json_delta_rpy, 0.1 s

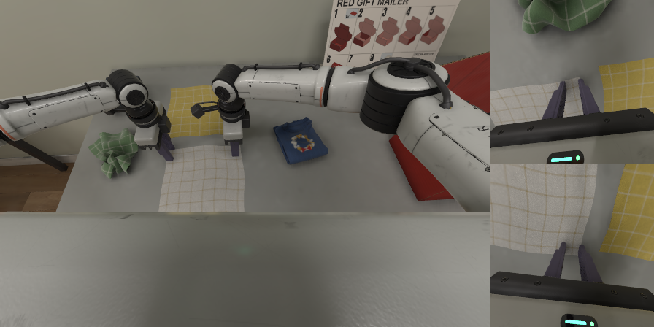R 485 34 13, 0 0 -100, 100 6 0, 28. L 468 249 13, 0 0 -100, 100 6 0, 28. Base. Head 0 62. Camera 134 0 566, 47 0 -88, 0 -100 0

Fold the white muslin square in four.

{"right": {"position": {"x": -0.5, "y": 0.1, "z": -0.5}, "grip": 0.19}, "left": {"position": {"x": -0.4, "y": 0.0, "z": -0.4}, "grip": 0.19}}
